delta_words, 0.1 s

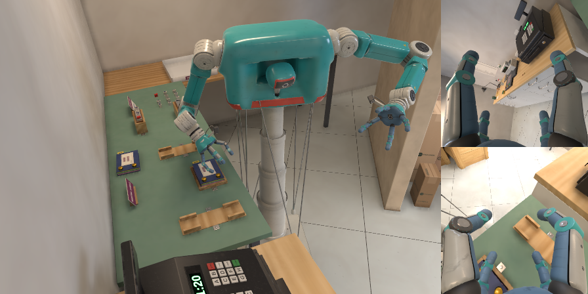R -63 783 1011, 61 67 -42, -78 41 -47, 90, tips 0 -52 123, 52 0 123, 0 52 124, -52 0 123. L 490 610 903, -61 11 -78, -71 36 61, 126, tips 0 73 123, 73 0 123, 0 -73 123, -73 0 123. Base. Camera 964, -5 57 82, 100 8 0

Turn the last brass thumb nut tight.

R right 4 up 14 near 18 tipnear 5 ccw 2 tipright 3 open 1t500500501i500500499m500500500r501500500 L right 0 B500500500
